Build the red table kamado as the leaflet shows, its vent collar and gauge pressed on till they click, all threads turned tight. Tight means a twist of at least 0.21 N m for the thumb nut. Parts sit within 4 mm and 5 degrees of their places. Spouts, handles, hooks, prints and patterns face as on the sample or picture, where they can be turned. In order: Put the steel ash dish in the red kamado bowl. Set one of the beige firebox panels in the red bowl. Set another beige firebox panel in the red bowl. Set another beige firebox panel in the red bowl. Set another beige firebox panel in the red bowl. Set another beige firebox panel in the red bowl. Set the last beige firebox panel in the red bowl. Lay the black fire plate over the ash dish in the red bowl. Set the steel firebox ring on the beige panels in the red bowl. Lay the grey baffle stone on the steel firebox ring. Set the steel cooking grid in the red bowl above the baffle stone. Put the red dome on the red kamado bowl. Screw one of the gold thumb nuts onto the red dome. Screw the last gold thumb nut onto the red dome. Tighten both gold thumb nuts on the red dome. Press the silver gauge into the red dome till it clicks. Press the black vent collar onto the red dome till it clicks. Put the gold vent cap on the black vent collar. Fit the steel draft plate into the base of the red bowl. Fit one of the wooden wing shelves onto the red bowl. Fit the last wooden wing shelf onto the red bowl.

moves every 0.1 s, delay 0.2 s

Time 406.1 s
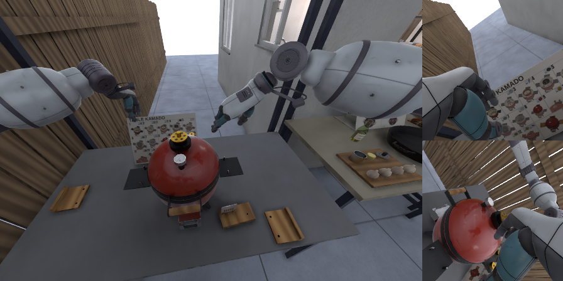C541 R517573358485591539407500462060t521503654i522613655m508554593e639531285 L406590409500600500516500401033t522469653i534415654m509415654e342547290 E512541

B445479502
B451482502
B459485501
B469489501
B481493501
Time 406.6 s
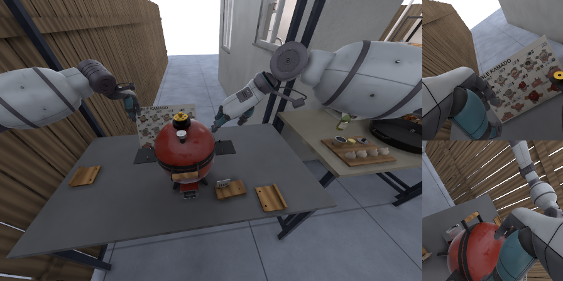C541 R517573358485591540407501462060t521503654i522613655m508554593e639531286 L406590409500600501516501401033t522469653i534415654m509415654e342547290 E512541

B493497500
hold
hold
hold
hold
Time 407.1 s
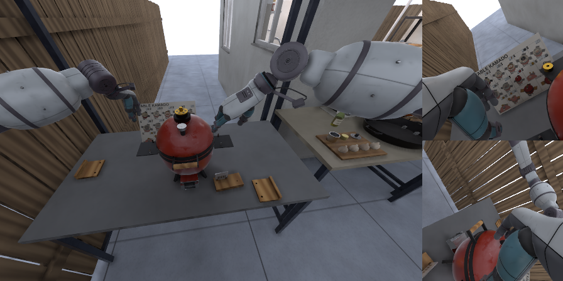C541 R517573358485591540407501463060t521503654i522613655m508554593e639531285 L406590409500600501516501401033t522469653i534415654m509415654e342547290 E512541

hold
hold
hold
hold
hold
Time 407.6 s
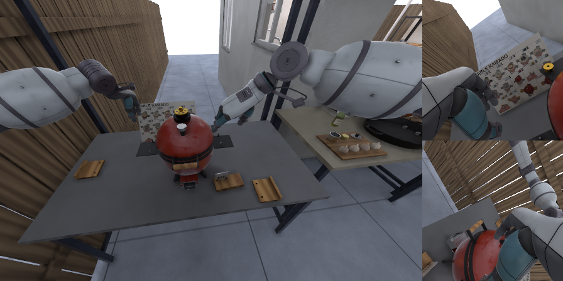C541 R517573358485591539407501462060t521503654i522613655m508554593e639531286 L406590409500600500516500401033t522469653i534415654m509415654e342547290 E512541

R500507499501500500500 L493504498500497500500
R500516498503501501500 L485509495500493500500
R500528499504502502500 L475516493500489500500
R500537499505503502500e509517491 L469520492500487500500
R500546499506503503500e509520490 L463524491500484500500
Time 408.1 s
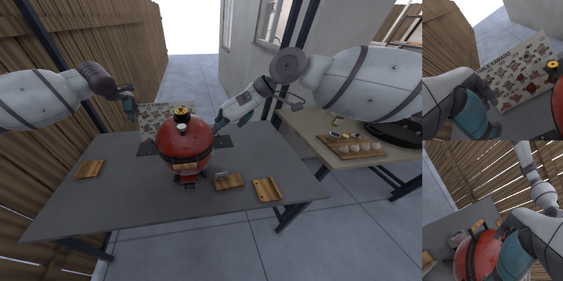C541 R517576357484590541407501463060t521503654i522613655m508554593e640533284 L403592408500600500521500402033t522469653i534415654m509415654e341547288 E512541

R501548499508503503500e509523488 L460525491500482500500
R501551498508503503500e507526489 L458527490500482501500
R500551498508503503500e507526489 L458526490500482501500
R500552498508503503500e505528490 L458528489500481501500
R500551498508503502500e504528490 L458526490500481501500
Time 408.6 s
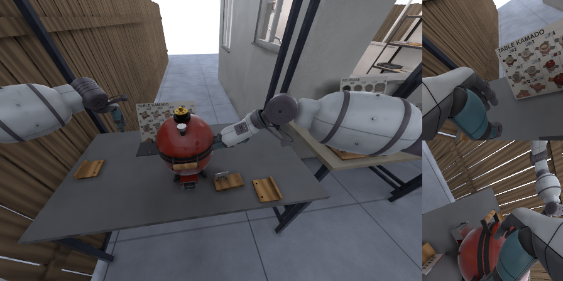C541 R517600357483584552405500468060t521503654i522613655m508554593e644545279 L383605404500600500549500413033t522469653i534415654m509415654e337547280 E512541

R501552498508503502500e502530491 L457527490500482501500
R501552498508503503500e501533490 L458527490500482500500
R500552498508503502500 L459527489500482500500
R500550499508503502500 L458525490500482501500
R501547499507503502500 L458527490500481501500
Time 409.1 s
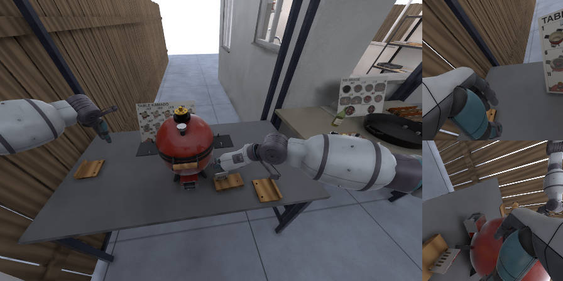C541 R517627357482574564404500474060t521503654i522613655m508554593e645560274 L360620399500600500576500435033t522469653i534415654m509415654e335547275 E512541

R501541499507503502500 L458527490500481501500
R501530499505503501500 L458526490500482501500
R501520499503502500500 L458526489500482501500
R500509500502501500500 L458526490500482500500
L458527490500482500500
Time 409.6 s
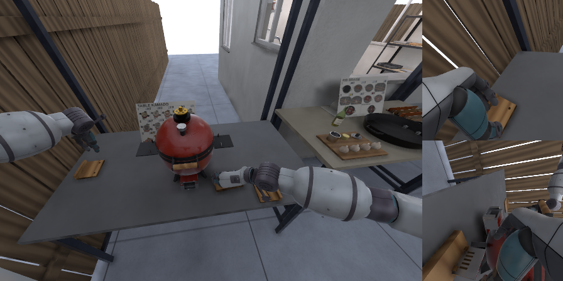C541 R517650356484566574402500479060t521503654i522613655m508554593e643582266 L337634394500600500594500465033t522469653i534415654m509415654e335549275 E512541

L459527490500482501500
L460526490500482501500e506509512
L464523491500484501500
L468519493500486501500
L475516494500489501500
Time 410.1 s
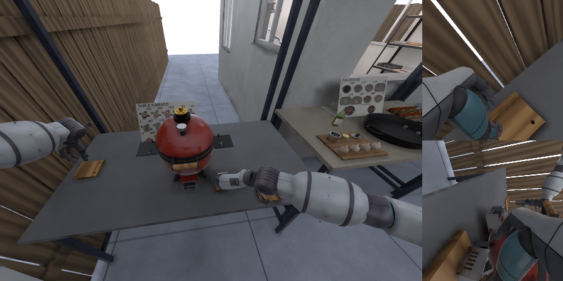C541 R517652356484564575402500479060t521503654i522613655m508554593e643585265 L315649388501600500600499498033t522469653i534415654m509415654e337554279 E512541

L482511496500492501500
L491505498
hold
R501500500
hold
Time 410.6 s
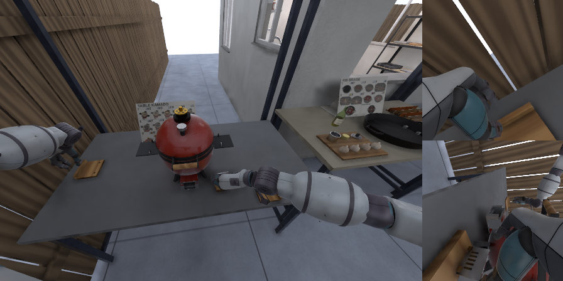C541 R517652356484564575402500479060t521503654i522613655m508554593e643585265 L303656386500600500599500517033t522469653i534415654m509415654e340558283 E512541

R500501501
R499504505
R498508510500499500500
R498511513
R497511513
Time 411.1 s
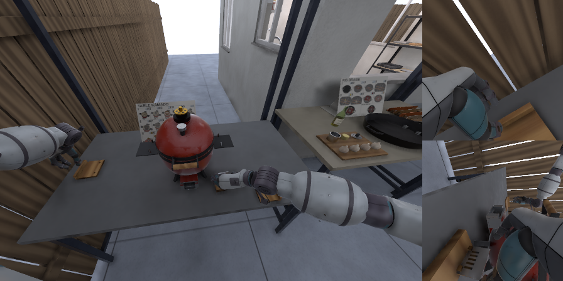C541 R517652357484564575402500479060t521503654i522613655m508554593e643585266 L302656386500600500599500516033t522469653i534415654m509415654e340558283 E512541

R498510511
R498507509
R498504505
R500502502
hold
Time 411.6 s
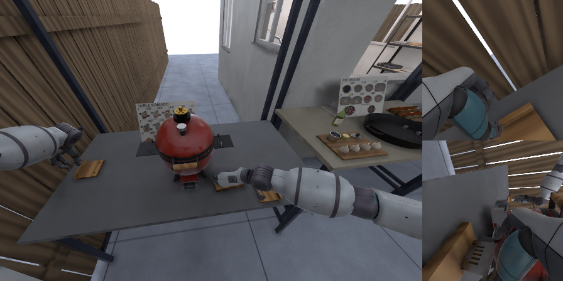C541 R516658363483564575402500478060t521503654i522613655m508554593e639584271 L302656386500600500599500516033t522469653i534415654m509415654e340558283 E512541

Ri500499500
Rt500504500i500496500
hold
Ri500496500
Rt500503500i500496500
Rt500503500i500496500
Rt500503500i500496500
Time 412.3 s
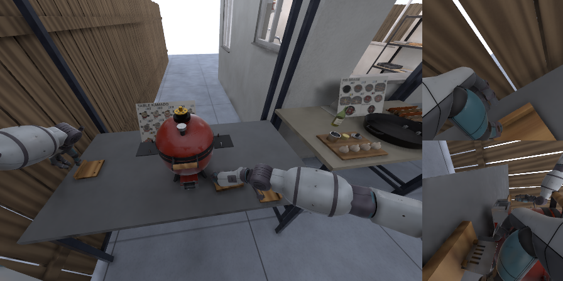C541 R516658364484564575402500478055t521506654i522609655m508554593e639584272 L302656386500600500599500516033t522469653i534415654m509415654e340558283 E512541

Rt500504500i500496500
Ri500496500
Rt500504500i500496500
Rt500500499i500499500
Rt500503500i500496500m500500499
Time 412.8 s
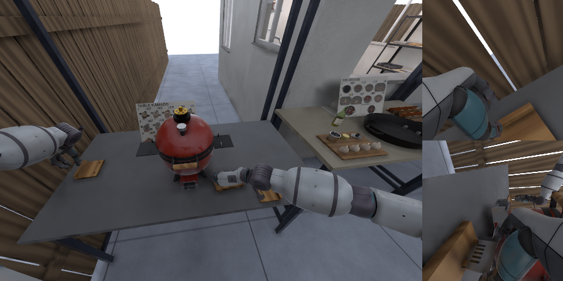C541 R516658364484564575402500479048t521510653i522603655m508554593e639584272 L302656386500600500599500516033t522469653i534415654m509415654e340558283 E512541

Rt500507500i500493500m500499496
Rt500509500i501491499
Rt500509500m500500496
Rt500511499i501490499m500500496
Rm500500496
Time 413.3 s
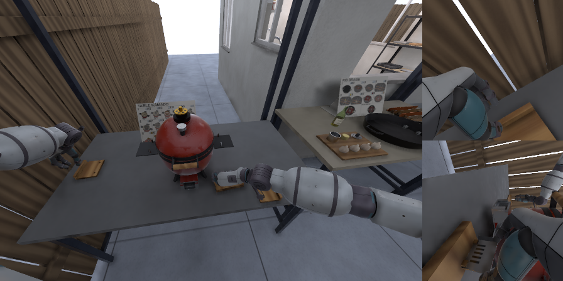C541 R516658364484564575402500479046t521511653i522601655m508554589e639584272 L302656386500600500599500516033t522469653i534415654m509415654e340558283 E512541

Rm500500496
hold
Rm500500496
hold
Rm500500497
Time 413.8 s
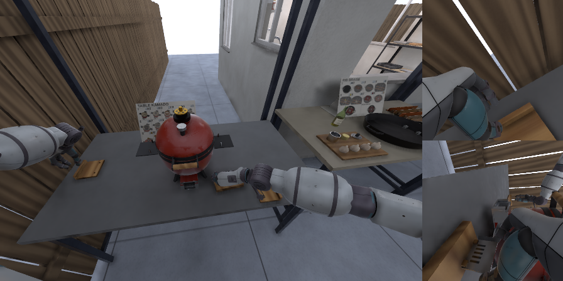C541 R516658364484564575402500479046t521511653i522601654m508554584e639584272 L302656386500600500599500516033t522469653i534415654m509415654e340558283 E512541

R499500499m500501498
hold
Rm500502498
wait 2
R501492500
R500484499
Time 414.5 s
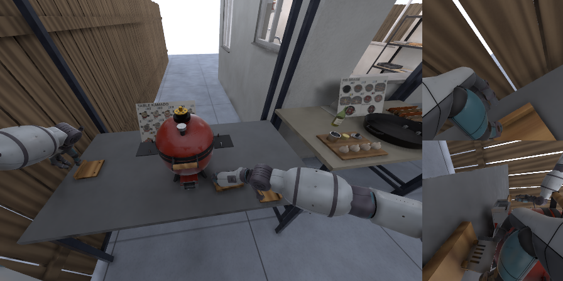C541 R515658364484564575402500478047t521511653i522601654m508556578e639584272 L302656386500600500599500516033t522469653i534415654m509415654e340558283 E512541

R498479496
R495479490
R490483478500501500500
R484489467499502500500
R480492460499502500500
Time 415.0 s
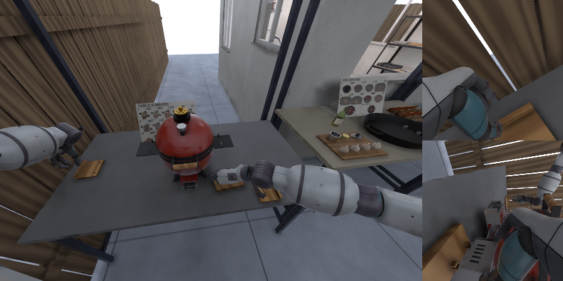C541 R515650362484564575402500479047t521511653i522601654m508556578e641582270 L302656386500600500599500516033t522469653i534415654m509415654e340558283 E512541

R475490459500502500500
R467489465500503499500
R459488475499503499500
R453487488499503500500
R452487498499503500500
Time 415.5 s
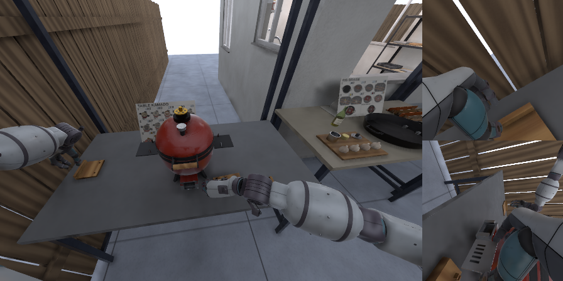C541 R502645343487566574402500483047t521511653i522601654m508556578e637598262 L302656386500600500599500516033t522469653i534415654m509415654e340558283 E512541

R454488503 L500501500
R460490505500502500500
R472495509
R482499513
R491502515500500500500
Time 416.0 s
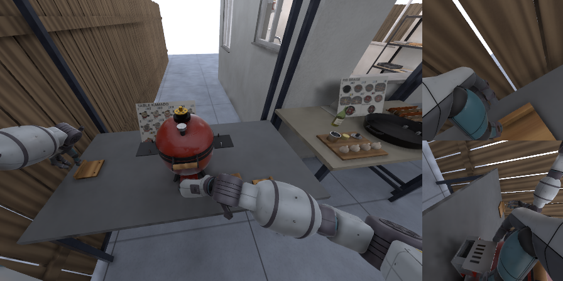C541 R478638341491567574401501487047t521511653i522601654m508556578e617611274 L303656386500600500599500516033t522469653i534415654m509415654e340558283 E512541

R497504514
R500502508
R500500502
hold
hold
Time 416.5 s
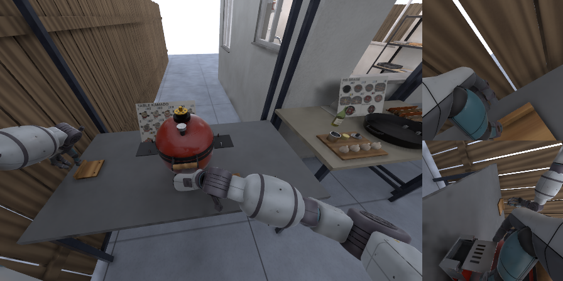C541 R473639348492567574401501488047t521511653i522601654m508556578e611612279 L302656386500600500599500516033t522469653i534415654m509415654e340558283 E512541

R501500500501500501500
R501501499503500503500
R502501497505500505500
R503502495507499507500
R503501496508499507500
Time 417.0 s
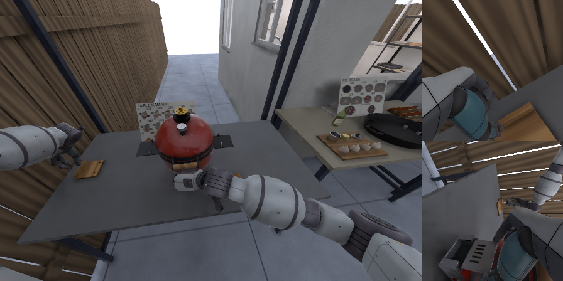C541 R474639348490565575401499488047t521511653i522601654m508556578e611613277 L303656386500600500599500516033t522469653i534415654m509415654e340558283 E512541

R502502497507500506500
R500502500
R500502503502500501500
R500502505
R500504502
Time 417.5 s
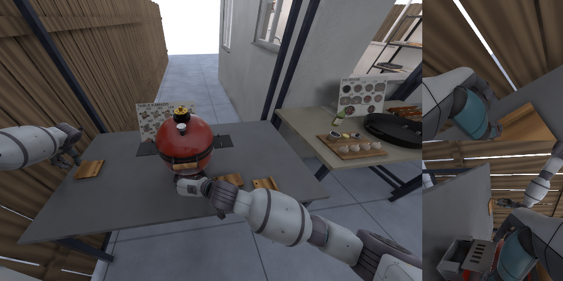C541 R474640346484556582401490487047t521511653i522601654m508556578e614619267 L302656386500600500599500516033t522469653i534415654m509415654e340558283 E512541

R500504501
R501504500
R502504500
R502504500
R501504500500500499500
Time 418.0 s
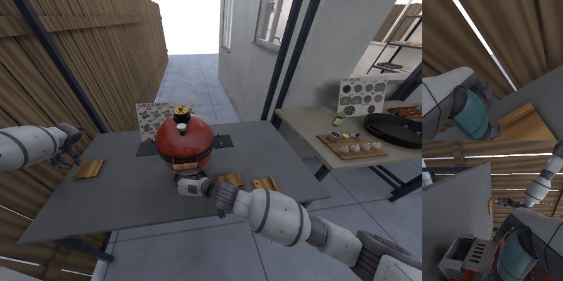C541 R474641348484555582401490487047t521511653i522601654m508556578e614620266 L302656386500600500599500516033t522469653i534415654m509415654e340558283 E512541

R499505500499500498500
R498505501498500497500
R498504501496500496500
R497503501495500495500
R497503502495500495500
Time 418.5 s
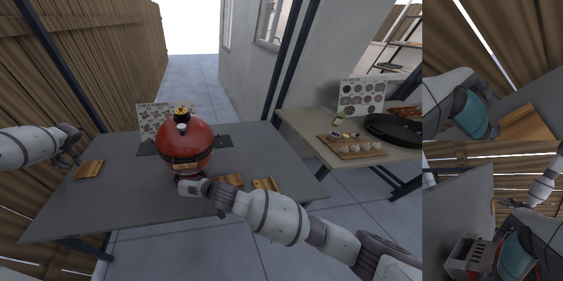C541 R474644348485556581401493487047t521512653i521601654m508556578e613620267 L302656386500600500599500516033t522469653i534415654m509415654e340558283 E512541

R498503502496500495500
R498503501496500496500
R498504500497500498500e497494508
R499505500e499497503
R500505500
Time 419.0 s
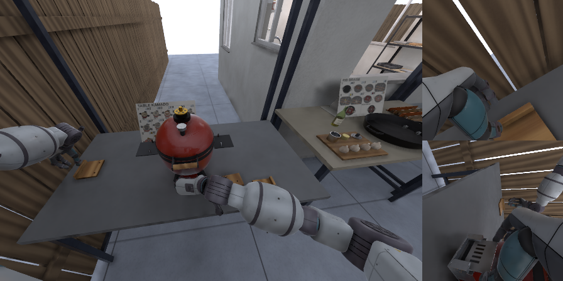C541 R473646348490564576401500487047t521512653i521601654m508556578e611616275 L302656386500600500599500516033t522469653i534415654m509415654e340558283 E512541

R500505499
R500505500
R500505500
R500505499
R500505499
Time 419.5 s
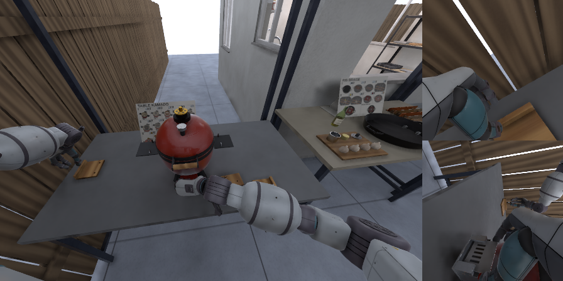C541 R473649348490565576401500487047t521512653i521601654m508556578e610616275 L303656386500600500599500516033t522469653i534415654m509415654e340558283 E512541

R500504500
hold
R500500500
hold
hold
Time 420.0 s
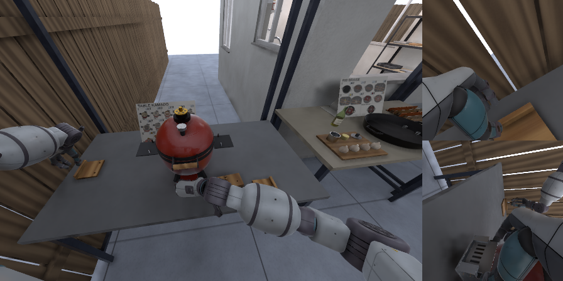C541 R473651348490564576401500487047t521512653i521601654m508556578e610617274 L302656386500600500599500516033t522469653i534415654m509415654e340558283 E512541

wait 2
R500500501
Rt500506500i501494500 L500502502
Rt500501500i500499500 L499507505
Rt500499500i500501500 L499512509
L499516511500501500500
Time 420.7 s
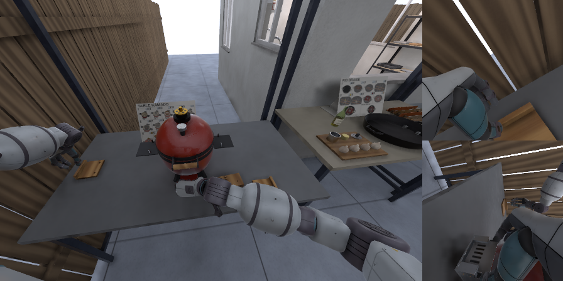C541 R473651348490565576401500487047t521511653i521601654m508556578e610616274 L302657386500600500599500516033t522469653i534415654m509415654e340558284 E512541

Rt500499500i500501500 L500519509
Ri500501500 L500519505
R500498498t500496500i500505500 L500517502
R501493492t500493500i500510500m500499506 L499514500
R504489487t500492500i500511500m500499507 L500511500t500498500i500502500m500502500
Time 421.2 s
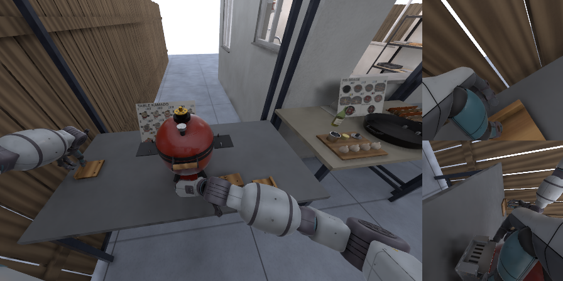C541 R473651348490565576401500487050t521509653i521602654m508556578e610616274 L302665390500600500599500515033t522469653i534415654m509415654e345564289 E512541

R511486484498500499500t500496500i500506500m500500507 Lt500496500i500505500m500504500
R521488487496500499500t500499500m500500507 Lm500504500
R535494497493501499500m500500506 Lt500496500i500505500m500504500
R545502505490501499500m500499505 Lt500497500i500505500m500504500
R550503510489500499500m500499503 Lt500497500i500505500m500504500
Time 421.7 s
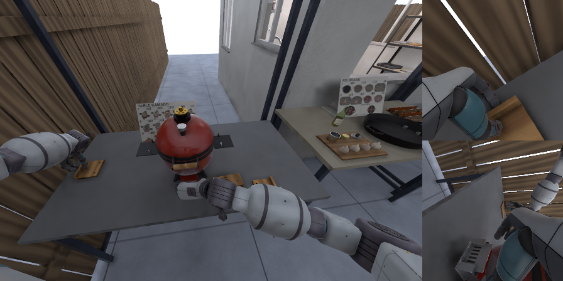C541 R478645342491567574401501487062t521502653i521613654m508555587e616613272 L302670390500600500599500515027t522466653i534419655m509419654e346567291 E512541

R551505511488500499500 Lt500497500i500505500m500504500
R551505510488500499500m500500501 Lt500497500i500501500m500504500
R552504510488500498500 Lt499497500i500499500m500504500
R552504511488501498500 Lt499496500m500504500
R552505511488501498500 Lm500505500
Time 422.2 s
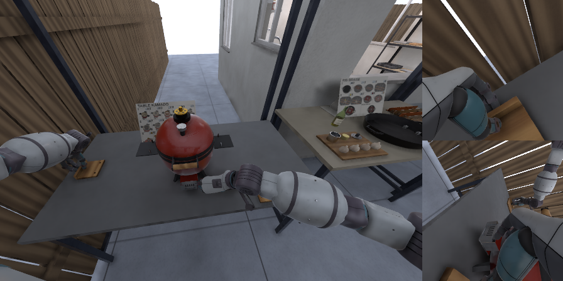C541 R504648345493580560401500488061t521502653i521613654m508554592e635594269 L302670390500600500599500515016t522461653i534425655m509425654e346567290 E512541

R551505510488500499500 Lt500498500i500502500m500501500
R551504510489500499500 Lt502486496i499508498m500506497
R551505511489501498500e513482491 Lt503473489i498514495m499512493
R551505511488501498500e510485493 Lt504468486i497515494m499515492
R551505510488500498500e507490494
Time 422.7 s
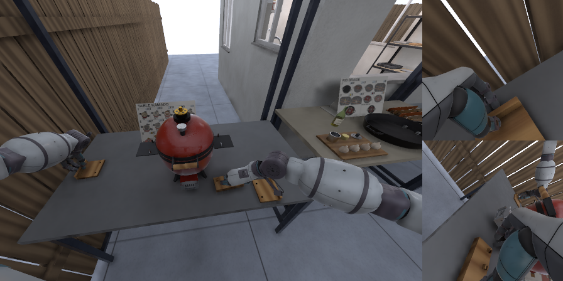C541 R532651349495591542401500488062t521502653i521613654m508554593e646579263 L302670390500600500599500515011t521458653i533426654m509428655e346567290 E512541

R551505510488500498500e505493495 Lt504469487i498515494m499516492
R551505510489500498500e503495497
R551506510489501498500e502496500 Lt503469487
R550507509488501498500e500496503
R548506509489501498500e498497505
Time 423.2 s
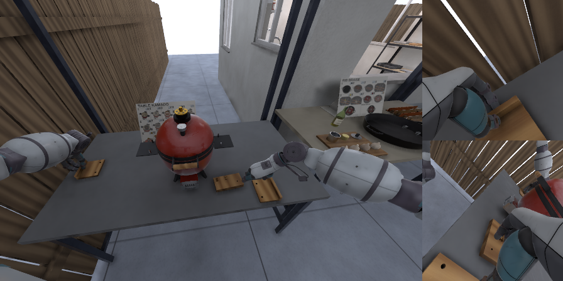C541 R560654353497597522401500488062t521502653i521613654m508554593e650574260 L302670391500600500599500515008t522456652i534427654m510428654e346567291 E512541

R543504509491500498500e497497507
R536505507492500498500e496498508
R527504506494500498500e496499507 L500500500
R517502504496500499500e497499506
R507502501
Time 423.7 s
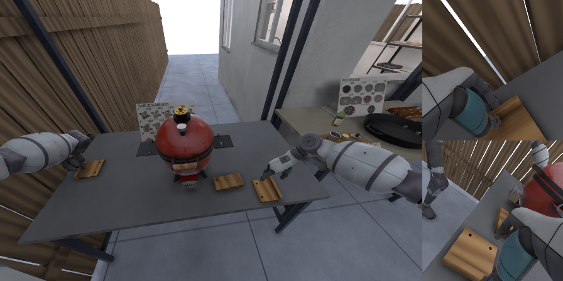C541 R584657356499600504401499489062t521502653i521613654m508554593e650573262 L302670390500600500599500515008t522456652i534428654m510428654e346567291 E512541

hold
hold
Ri501500500
Rt500498501i503504501m500501510
Rt500492501i507510501m499510534
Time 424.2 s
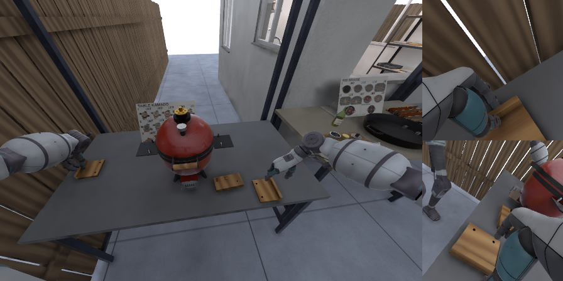C541 R589657357499600500401499489062t521502653i521613654m508554593e649573263 L302670390500600500599500515008t522456652i534428654m510428654e346567291 E512541

Rt501487500i510513500m499542555
Rt501488498i508511498m501571547
Ri506505498m502555525
Rt500497499m501532503
Rm501514500
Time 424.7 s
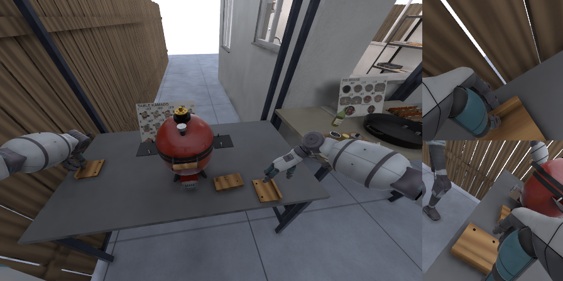C541 R588657357500600500401500489101t522489653i531627655m508594650e649573263 L302670390500600500599500515008t522456652i534428654m510428654e346567291 E512541

hold
hold
Rt500508501i500500499m500493499 L500491500
Rt500512501i500497499m500489499 L502482500
Rt500513501i500495499m500489500 L510472499
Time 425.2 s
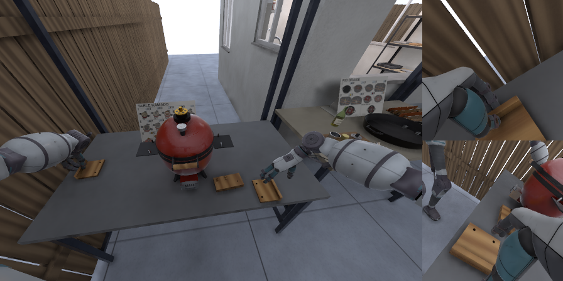C541 R588657357500600500401500489119t522486652i534624655m509630655e649572263 L302670390500600500599500515008t522456652i534428654m510428654e346567291 E512541

Rt500512500i500494498m500491500 L521467499
Rt500511500i500493499m500490500 L533467499
R501500500t500511500i500492500m500489500 L542470499500501499500
Rt500511500i500490500m500489500 L546472499e494486493
Rt500511500i500490500m500489500 L546472499499501499500e497489499
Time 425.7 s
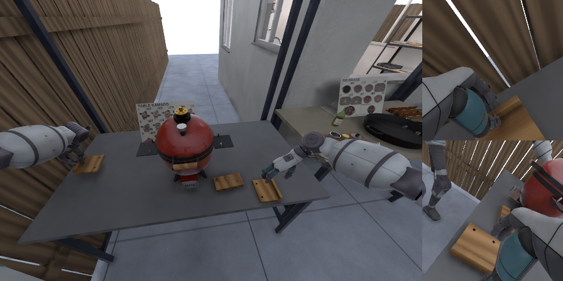C541 R589657357500600500401500489089t522505653i533615654m509614654e649573263 L310656390499600501599501515008t522456652i534428654m510428654e342560286 E512541

Rt500510500i500489500m500490500 L546471499e498491499
Rt500509500i500489500m500490500 L547471499
Rt500508500i500489500m500489500 L547472499499501499500
Rt500508500i500489500m500489500 L547471500
Rt500507500i500494500m500495500 L546471500
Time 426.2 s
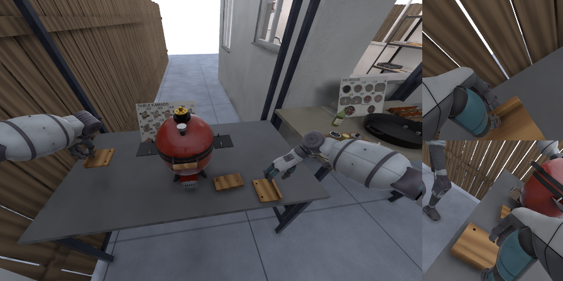C541 R589657357500600500401500489056t522521653i533599655m509597654e649573263 L335640389499600501599501514008t522456652i534428654m510428654e339554283 E512541

Rt500502500i500495500m500496500 L547472500500501499500
Rt500502500i500496500 L547472499
Rt500502500i500498500 L547472499499501499500e507498513
Rt501514497i500493498m500493498 L547471499e508497515
Rt500501500i500499500m500499500 L546472500499501499500
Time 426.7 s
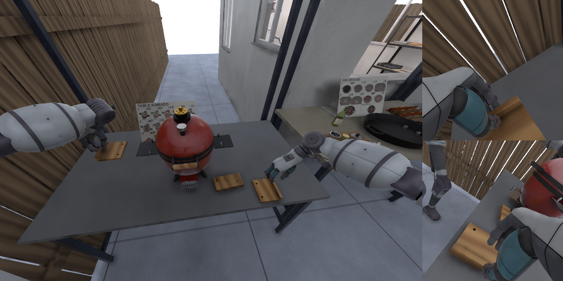C541 R589657357500600500401500489037t522529653i533587655m509586654e649572263 L359625388499600501599500512008t522456652i534428654m510428654e341553286 E512541

L539478499
Rm500503501 L531482500e508498514
L527485500e507489514
L527484500e506480513
L528483500500501499500e508476515
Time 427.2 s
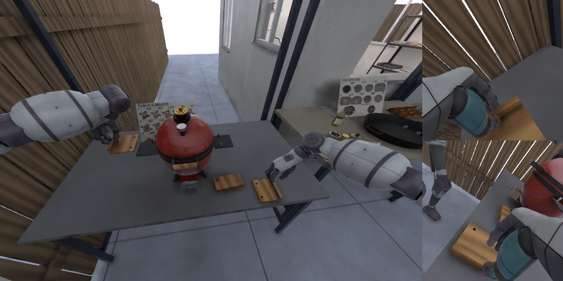C541 R589657357500600500401500489033t522531653i533585655m509584654e649572263 L381612387500600501599500511008t522456652i534428654m510428654e345553294 E512541

L530483499e509475515
L529489499e509479514
L525501500t504469487i497514495m497517492e510490514
L518514499499501499500e508501511
L509519500
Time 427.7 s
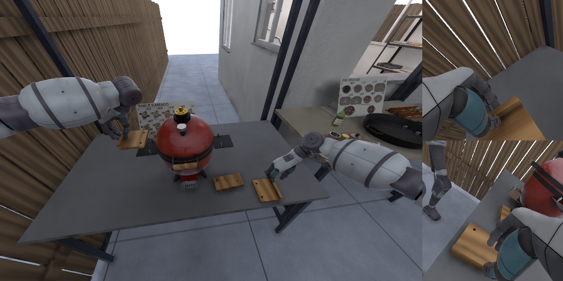C541 R589657357500600501401500489034t522531653i533585655m509585654e649573264 L396604386500600501600500510008t522456652i534428654m510428654e350542302 E512541

L502515500
L500507500
L500502499
hold
hold
